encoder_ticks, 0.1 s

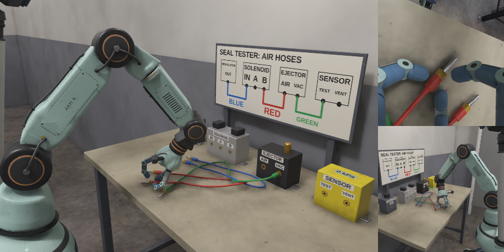R joints 14 25 108 -159 -70 77, 327 -13 865, -42 41 -81, 32 90 29, 31, tips 0 -25 133, 19 11 133, -19 11 133. Torso joints 196. Base. Camera -160 -843 1388, 59 75 -32, 79 -62 0
2209,2335,3277,234,1250,2924,31,0,-25,133,19,11,133,-19,11,133,196,0,0,2048

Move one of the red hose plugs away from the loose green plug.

2207,2342,3283,236,1265,2920,26,0,-22,132,18,11,133,-17,10,132,196,0,0,2048
